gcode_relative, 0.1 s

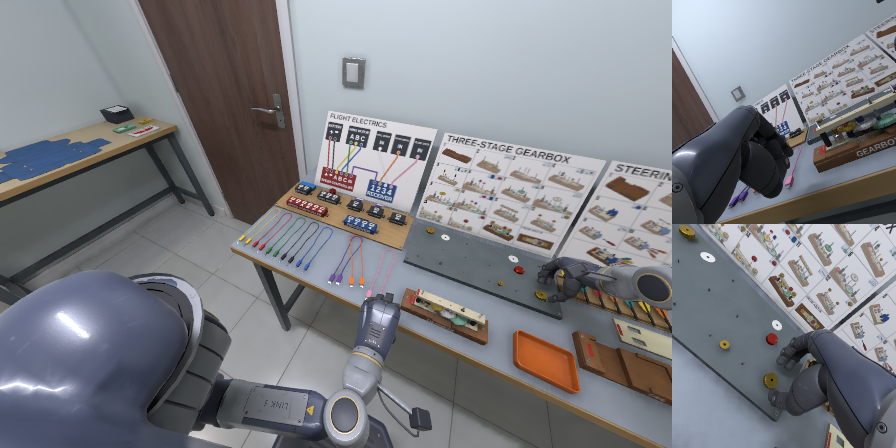R 596 -330 59, 0 0 -100, 99 16 0, 36, tips 15 21 125, 24 72 125, 6 72 125, -10 40 66, -22 39 60. L 373 13 69, 76 -7 -65, -65 -9 -75, 0, tips 21 -44 80, 18 -48 125, 6 -43 74, -10 -40 66, -22 -38 60. Base. Camera 106 34 573, 64 31 -70, 43 -90 0

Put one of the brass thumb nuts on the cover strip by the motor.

T1 G91 G1 X-0.1 Y0.0 Z-4.6 A0.0 B0.0 C0.0 S36.3
